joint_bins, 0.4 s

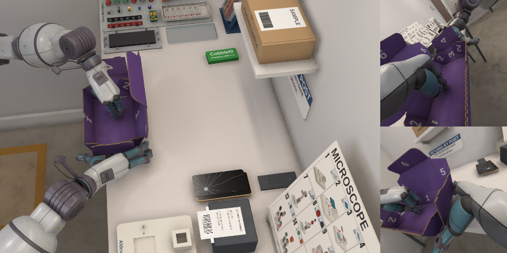R joints 67 41 -40 106 61 -38 58, 778 -35 23, 2 84 -53, 100 1 4, 119, tips 21 -41 133, 30 157 133, 5 157 135. L joints 72 33 -30 103 64 -69 -28, 796 100 21, 24 -12 -96, -44 87 -22, 0, tips 13 -59 149, 29 -51 151, 9 -57 76. Torso joints 327. Base. Camera 893 -790 1132, 9 59 -81, 99 -15 0

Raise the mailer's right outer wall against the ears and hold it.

132 129 127 127 133 124 125 255 129 136 134 128 129 128 128 117 137 128 128 128 128 128 128 128 0 127 130 128 128 126 129 128 130 136 128 128 128 128
